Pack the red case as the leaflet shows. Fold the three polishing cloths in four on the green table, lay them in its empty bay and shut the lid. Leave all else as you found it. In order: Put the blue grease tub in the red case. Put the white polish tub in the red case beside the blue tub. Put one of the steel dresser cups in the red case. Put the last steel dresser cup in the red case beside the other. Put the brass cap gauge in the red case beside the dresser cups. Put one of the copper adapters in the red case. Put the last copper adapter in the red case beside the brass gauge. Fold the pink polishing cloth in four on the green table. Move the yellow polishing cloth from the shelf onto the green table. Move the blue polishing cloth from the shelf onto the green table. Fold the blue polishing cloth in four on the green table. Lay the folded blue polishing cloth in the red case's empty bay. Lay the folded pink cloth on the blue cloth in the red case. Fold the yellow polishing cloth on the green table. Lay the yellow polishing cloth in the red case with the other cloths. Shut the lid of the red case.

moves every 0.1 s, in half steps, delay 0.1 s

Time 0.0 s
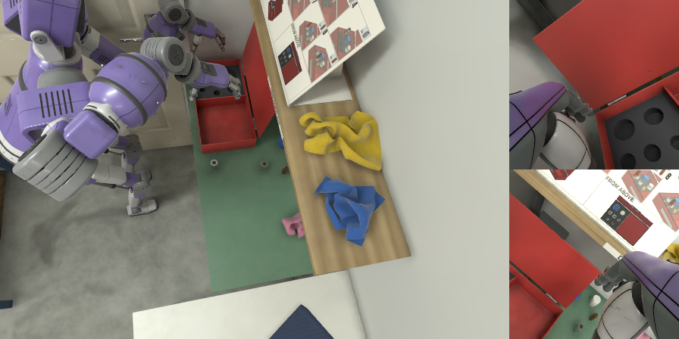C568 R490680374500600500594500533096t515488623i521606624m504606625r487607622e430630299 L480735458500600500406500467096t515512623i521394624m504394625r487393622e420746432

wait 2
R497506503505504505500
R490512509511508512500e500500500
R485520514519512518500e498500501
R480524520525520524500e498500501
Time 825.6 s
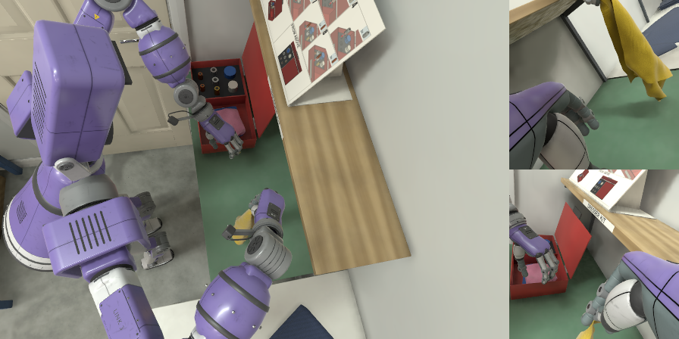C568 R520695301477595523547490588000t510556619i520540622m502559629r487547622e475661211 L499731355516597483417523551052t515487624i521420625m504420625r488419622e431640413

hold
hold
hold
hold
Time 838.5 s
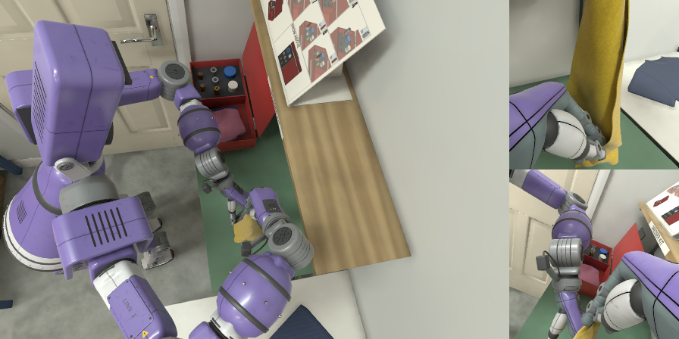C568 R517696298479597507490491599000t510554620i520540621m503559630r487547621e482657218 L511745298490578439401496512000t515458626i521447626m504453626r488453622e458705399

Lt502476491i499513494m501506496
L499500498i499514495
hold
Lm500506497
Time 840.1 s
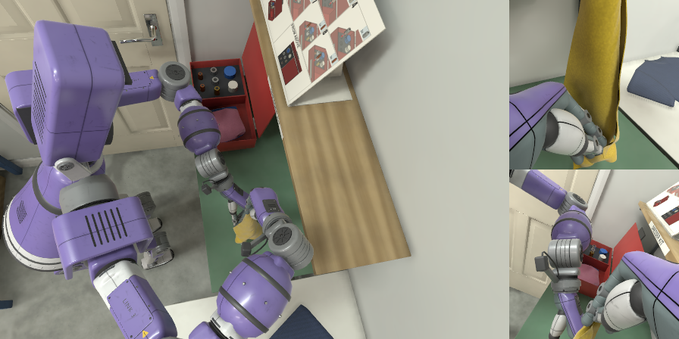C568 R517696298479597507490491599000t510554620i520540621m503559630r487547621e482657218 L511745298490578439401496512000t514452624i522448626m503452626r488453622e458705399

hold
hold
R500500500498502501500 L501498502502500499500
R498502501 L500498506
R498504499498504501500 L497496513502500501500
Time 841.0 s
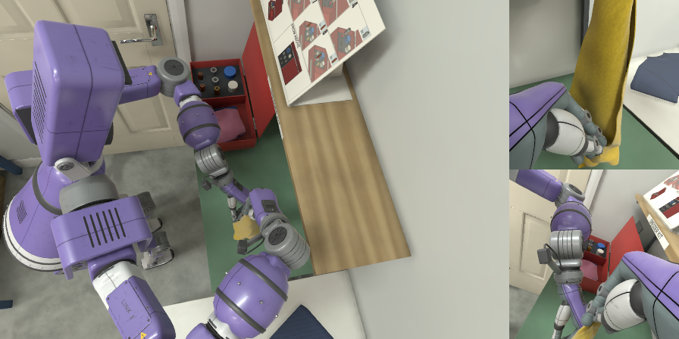C568 R516698297479598505498495600000t510554620i520540621m503559630r487547621e481657217 L510743303488581442401494512000t514452624i522448626m503452626r488453622e457702402

R496506499496508501500 L497492521505500503500
R498506499496508499500 L495494522505502503500
R498506499496508499500 L495494520505502503500t501503500i499502499m501497499r500496500e495480514
R497506497496508501500 L497494519505502503500t500505500i499501500m500497500e497478511
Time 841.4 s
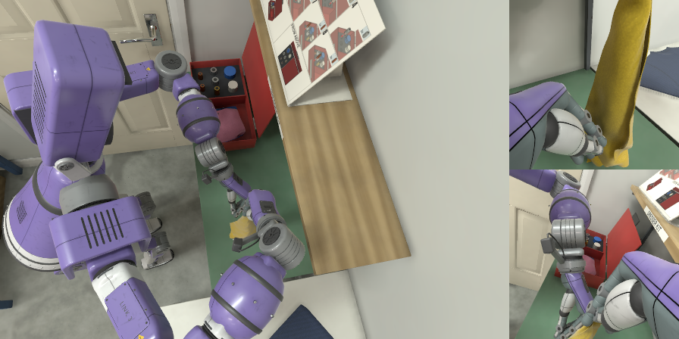C568 R515699297479598503504498600000t510554620i520540621m503559630r487547621e480658216 L509742308486582445401491512000t514455625i522447626m504451625r488451622e456699405

R497504497496508501500 L497494519505500503500e497480511
R498504499496506499500 L498496515t500501499i500503499
R498502501498504501500 L498496509502500501500t500499499i500503499
L499498504t501498499m501500500
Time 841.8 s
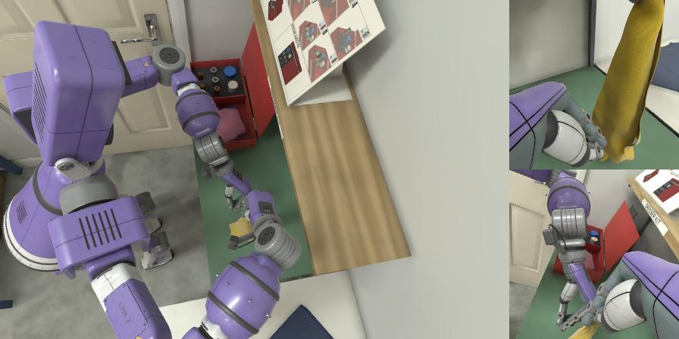C568 R515700297479598501507500600000t510554620i520540621m503559630r487547621e479658215 L508741311485583447401490512000t514457624i522448626m503450626r488449622e456696407

Lt501497499i499502499m501501499
Lt501496499
Li500503499
Li500503499
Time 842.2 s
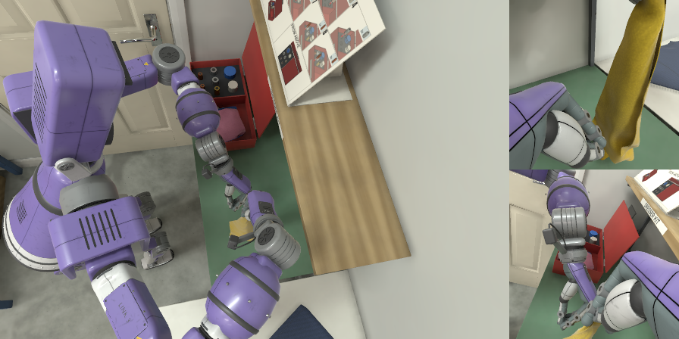C568 R515700297479598502508500600000t510554620i520540621m503559630r487547621e479658215 L508741311485584447401490512000t514457624i522448626m504450625r488449622e456696407

hold
hold
hold
hold
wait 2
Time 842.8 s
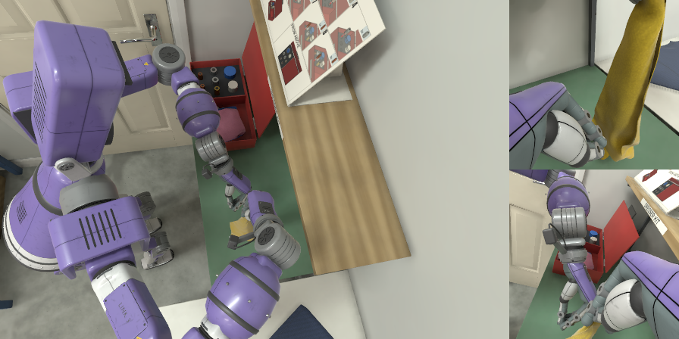C568 R515700297479598502508500600000t510554620i520540621m503559630r487547621e479658215 L508741311485584447401490512000t514457624i522448626m504450625r488449622e456696407

hold
Li500502499
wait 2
Lt500499499i500501500m500499500r500498500
L498500499498500499500t500507500i500495501m500494500r500493500
L497502497496498499500t500514500i501487501m500488500r500489500
L495502495494494500500t500514500i500487500m500488500r500492499
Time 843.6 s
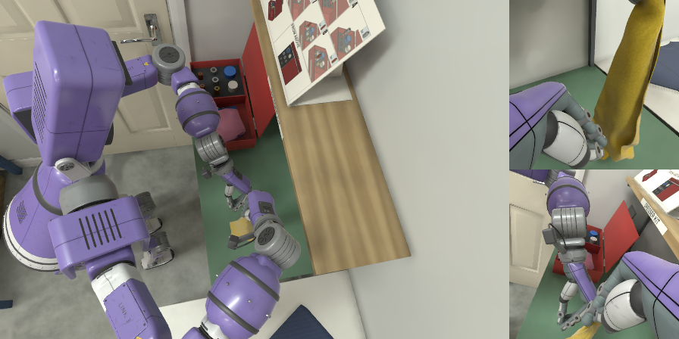C568 R515700297479598502508500600000t510554620i520540621m503559630r487547621e479658215 L508741311485583446401490512000t514460624i522445626m504446625r488444622e455697407

L492502494493494498500t500509500i499492499r500492500
L492504494491494498500
L492504492491494498500
L492504492491494498500t501500501i499500500
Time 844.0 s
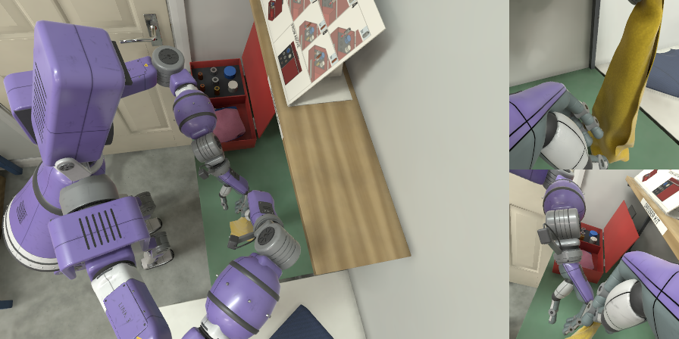C568 R515700297479598502508500600000t510554620i520540621m503559630r487547621e479658215 L506742309488580441401492508021t514471624i522435626m504436625r488435622e454701408

L492504494491492498500
L494504493491492498500
L496504491492494500500
L496504486494496500500
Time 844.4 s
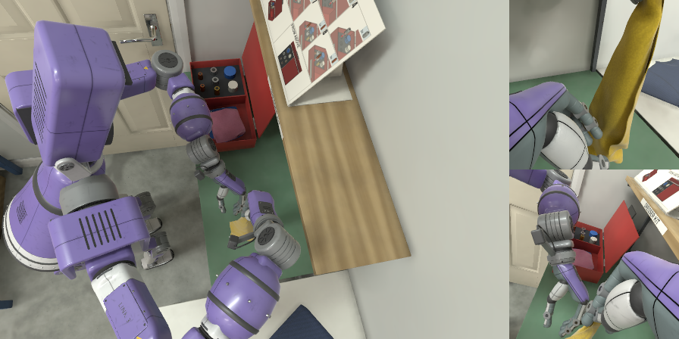C568 R515700297479598502508500600000t510554620i520540621m503559630r487547621e479658215 L505742308493576436400493503021t515471625i521435626m504436625r488435622e452706408

L498504484493496498500
L500504484493494498500
L500504484494494500500
L502504483496496499500
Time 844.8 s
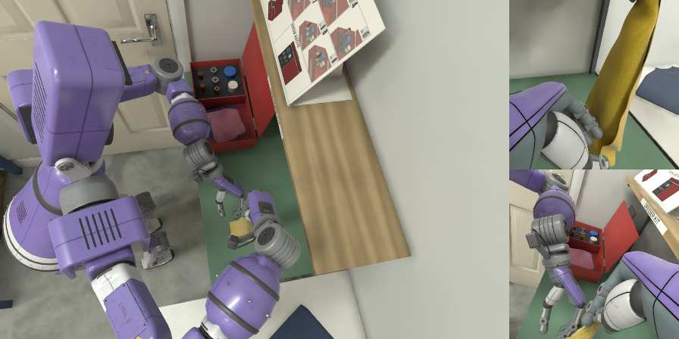C568 R515700297479598502508500600000t510554620i520540621m503559630r487547621e479658215 L505743304496573432400494500021t515471625i521435626m504436625r488435622e452711406

L502504483495496497500
L500502484
L500502484
L502502483498500501500
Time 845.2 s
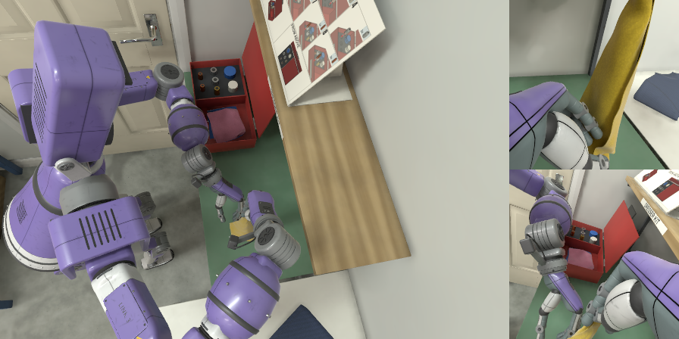C568 R515700297479598502508500600000t510554620i520540621m503559630r487547621e479658215 L505744300498571430400495498021t515471625i521435626m504436625r488435622e452714403

L500504484e507502488
L500502485e507500488
L499502488e505502488
R500502500 L499502490e504502491
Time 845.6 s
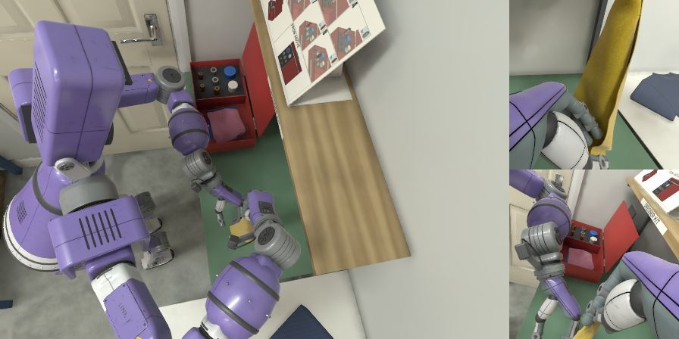C568 R515700297479598502508500600000t510554620i520540621m503559630r487547621e479658215 L505744297498570429400495498021t515471625i521435626m504436625r488435622e454714401

hold
L499500498
hold
hold
hold
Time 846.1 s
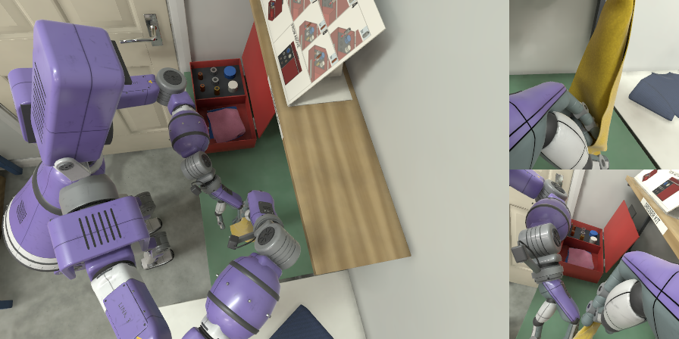C568 R515700297479598502508500600000t510554620i520540621m503559630r487547621e479658215 L505744296498570429400495498021t515471625i521435626m504436625r488435622e454714400

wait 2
Lt500498500i500501500r500501500
Lt500494500i500506500m500505500r500505500
hold
Lt500494500i500506500m500505500r500505500
Lt500495500i500506500m500505500r500505500
Lt500495500i500506500m500505500r500505500
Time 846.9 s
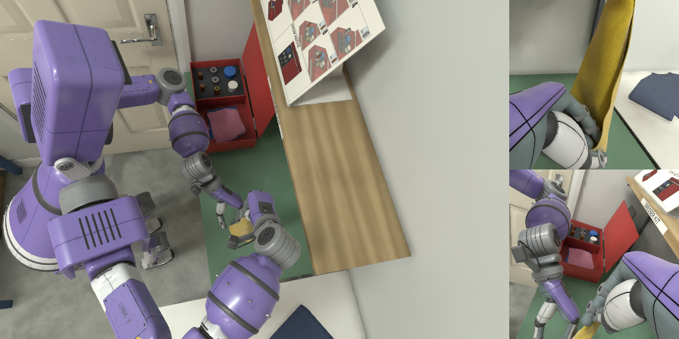C568 R515700297479598502508500600000t510554620i520540621m503559630r487547621e479658215 L505744296498570429400495498006t515464625i521443626m504442625r488441622e454714400

Lt500495500i500507500m500505500r500506500
Lt500494500i500507499m500505500r500506500
Lt500494500i500507498m500505500r500506500
Lt500493499m500505500r500506500
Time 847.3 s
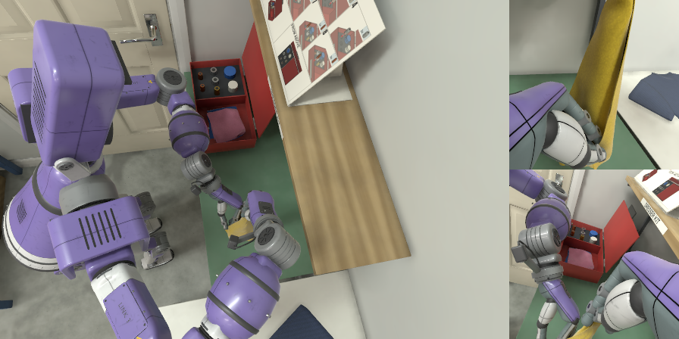C568 R515700297479598502508500600000t510554620i520540621m503559630r487547621e479658215 L505744296498570429400495498000t514460626i521448626m504448626r487449622e454714400

Li500504499
Lt502485494i499510496m500503498
Lt504473488i498517493m501506496
Lt505466483i497521490m501508495
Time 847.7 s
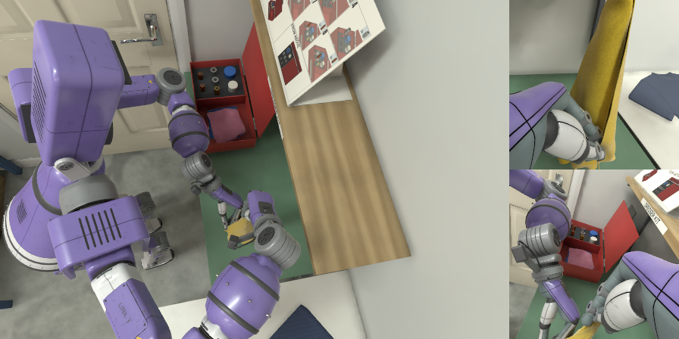C568 R515700297479598502508500600000t510554620i520540621m503559630r487547621e479658215 L505744296498570429400495498000t514457625i522449626m504451625r487453622e454714400

hold
Lt506469484
hold
hold
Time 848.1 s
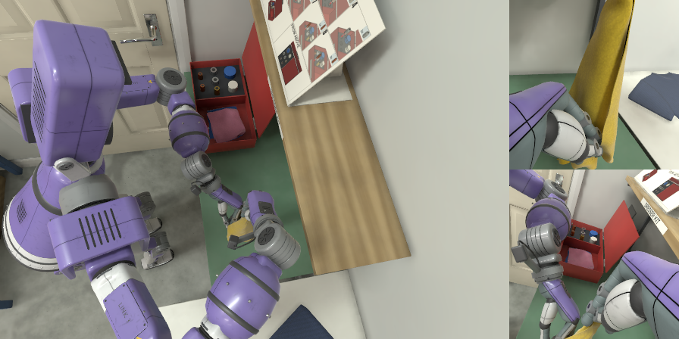C568 R515700297479598502508500600000t510554620i520540621m503559630r487547621e479658215 L505744296498570429400495498000t513454624i521450626m504450625r487453622e454714400

hold
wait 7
R499500498498502499500 L500498506502500499500
R499500498498504499500 L499496513504500501500
R498498499498506501500 L499492521505502503500
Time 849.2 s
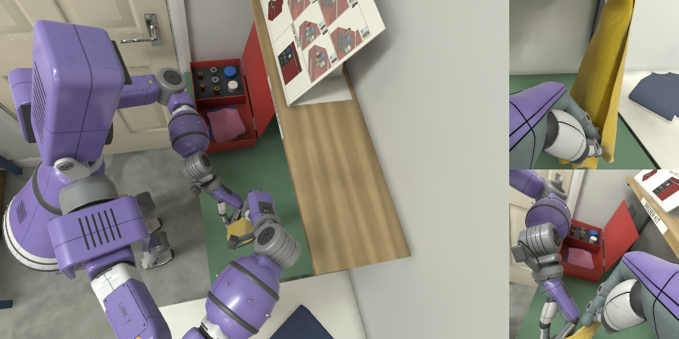C568 R515700296479598501509501600000t510554620i520540621m503559630r487547621e479658215 L505744297498572430400495498000t513454624i521450626m504450625r487453622e454713401

R498500499496506501500 L499488529507504504500
R498500499496508501500 L498486533510504506500
R498500499496510501500 L496486534510504506500
R497500497494510500500 L497486536510504506500
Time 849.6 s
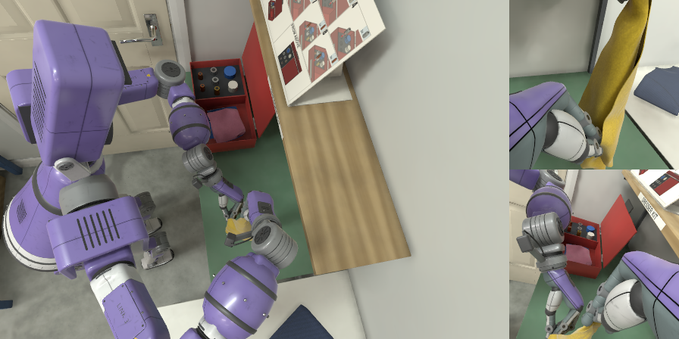C568 R514700296479598500514503599000t510554620i520540621m503559630r487547621e478657215 L505742303494575434400492500000t513454624i521449626m504450625r487453622e453707406

R497500497494510500500 L497486536510504506500e496460524
R497500497496510501500 L497486538509506504500e495458522
R497500497496510501500 L499486535510506506500
R497502497494510502500 L498484533512504505500
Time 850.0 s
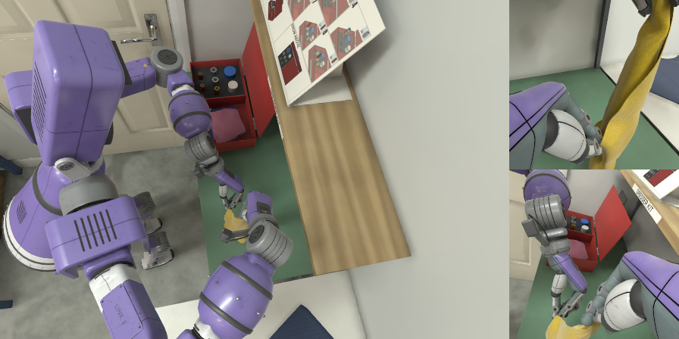C568 R514700295478598498522507597000t510554620i520540621m503559630r487547621e476657214 L504739311489579440401489503000t513453624i521449626m504450625r487453622e452698410

R496504499494512502500 L496482534512506505500
R496506499494514502500e492486500 L496478532514508505500
R495508497494516502500 L495476530514508507500
R493510498492516502500 L495476530516506506500
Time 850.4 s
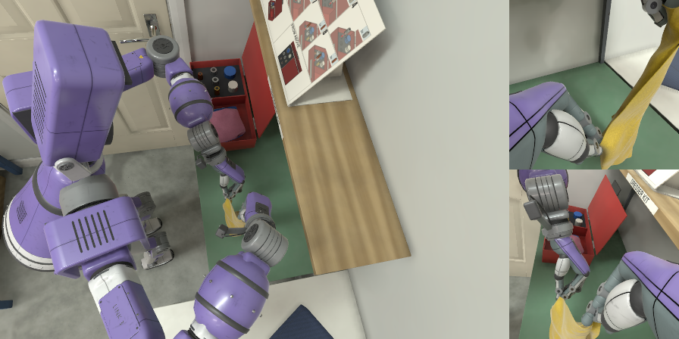C568 R512701295476597496532512594000t510554620i520540621m503559630r487547621e475655214 L503734320483585450402484507000t513453624i521449626m504450625r487453622e451690413

R493510498492516502500 L495478528516506506500
R493510498492518502500 L497474530516508506500
R493510498493516504500 L495476530516508506500
R495510497493516504500 L495476528514508505500
